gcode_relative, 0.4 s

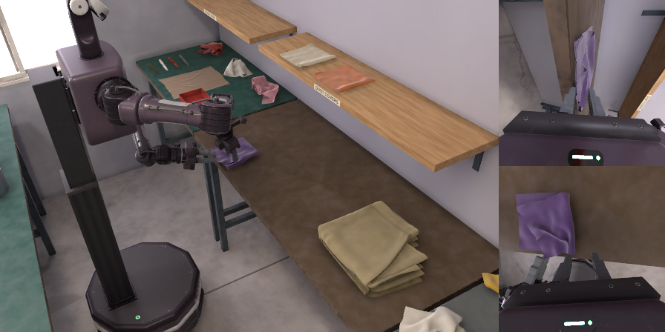R 458 -127 94, 21 17 -96, 15 -98 -14, 38. L 423 3 21, 93 -27 -24, 23 -7 97, 24. Base. Camera -120 -1565 1176, 33 73 -59, 89 -46 -7

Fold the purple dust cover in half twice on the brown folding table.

T2 G91 G1 X5.0 Y-1.7 Z5.7
